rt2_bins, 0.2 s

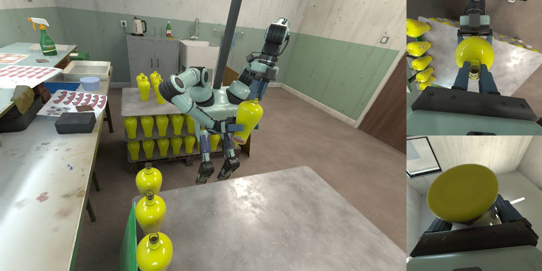R 395 -104 163, 85 25 46, -21 97 -14, 86. L 372 -90 287, 10 -15 -98, -1 99 -15, 25. Camera 955 -576 544, -76 36 -54, 37 92 11

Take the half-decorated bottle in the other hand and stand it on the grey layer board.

0 128 128 128 128 128 128 0 128 128 128 128 128 128 255
